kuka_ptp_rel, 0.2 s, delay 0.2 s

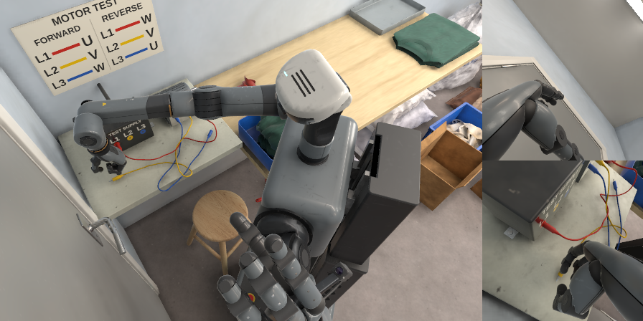R joints 76 11 -41 34 -129 96 -18, 680 24 59, 39 40 -83, -53 -64 -56, 8, tips 17 29 108, 25 64 109, 6 44 75, -13 40 66. L joints -31 39 117 140 -84 8 -117, 92 334 682, 72 -38 58, 36 -52 -78, 96, tips 17 13 122, 29 -106 123, 6 -107 125, -18 -107 121. Torso joints 656. Base. Camera 61 448 986, 18 -53 -83, -95 -31 -1

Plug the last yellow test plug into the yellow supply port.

R: PTP_REL {A1 1.32, A2 2.62, A3 -9.42, A4 5.15, A5 3.34, A6 1.71, A7 -5.86}
R: GRIP(8.2)
L: PTP_REL {A1 0.68, A2 0.08, A3 -0.38, A4 0.03, A5 0.37, A6 0.41, A7 -0.85}
